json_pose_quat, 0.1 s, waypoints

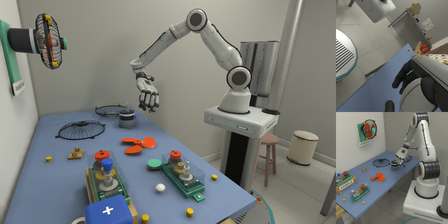R 366 -373 881, 25 3 -97, 5 100 4, 20, tips 24 38 155, 24 96 157, 9 62 105, -14 57 94, -30 56 84. Base. Camera 975 368 1176, -70 -66 -29, -69 72 4
{"arm": {"position": [0.366, -0.373, 0.881], "rotation": [0.126, 0.026, 0.992, 0.018], "gripper": 0.020, "thumb": [0.024, 0.038, 0.155], "index": [0.024, 0.096, 0.157], "middle": [0.009, 0.062, 0.105], "ring": [-0.014, 0.057, 0.094], "little": [-0.030, 0.056, 0.084]}, "base": [0.000, 0.000, 0.000]}

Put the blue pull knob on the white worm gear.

{"arm": {"position": [0.363, -0.450, 0.879], "rotation": [0.145, 0.084, 0.986, 0.003], "thumb": [0.023, 0.039, 0.155], "index": [0.023, 0.096, 0.157]}}
